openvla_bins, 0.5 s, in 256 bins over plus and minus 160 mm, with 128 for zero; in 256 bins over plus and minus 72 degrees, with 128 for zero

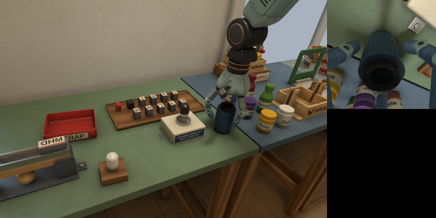R 193 17 719, -6 83 56, -44 -52 73, 69, tips 0 -43 147, 37 21 147, -36 22 146. Base. Camera 453, 6 -83 -55

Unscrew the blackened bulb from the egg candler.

124 89 101 124 184 165 114 128 133 128 124 125 128 132 125 128 128 128 128
